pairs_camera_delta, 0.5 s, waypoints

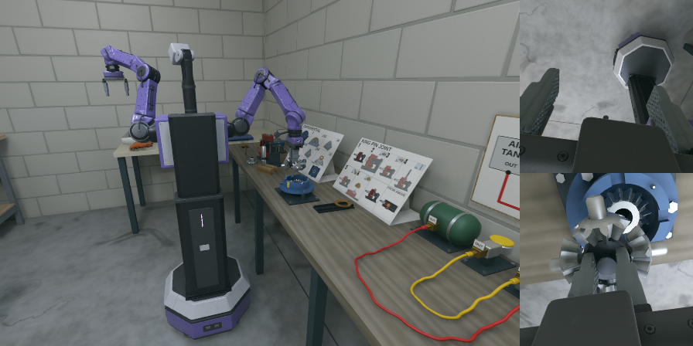R 167 -62 1283, 0 94 34, 29 33 -90, 21. L -823 -458 1499, 1 94 34, 96 -10 25, 94. Base. Camera 556, -1 -94 -34

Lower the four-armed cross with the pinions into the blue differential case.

R: position x=+13 y=+25 z=-10 grip=-21 | L: position x=-1 y=+1 z=+1 rotation rx=+0.0 ry=+0.0 rz=-0.1 | base forward=+0 left=+0 turn_left=+0.0
